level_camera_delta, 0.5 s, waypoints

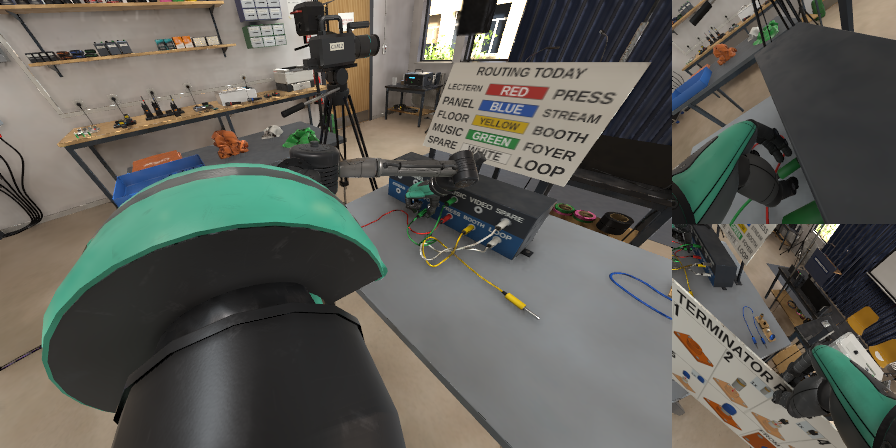R 623 107 -200, -6 100 -2, 41 4 91, 0, tips 16 40 125, 21 53 126, 5 51 123, -13 48 122, -27 49 108. L 233 436 570, 10 99 7, 58 0 -82, 28, tips 15 -26 124, 24 -69 125, 6 -68 125, -10 -40 66, -21 -39 59. Base. Head 69 37. Camera 479, -6 63 77, 100 9 0

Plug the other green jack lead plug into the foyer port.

R500499500500500500500t500533483i498477489m500492495r501497498 L497507499509500488501t500500500i500500500m500500500r500500499l499500500 B500500500 E500500
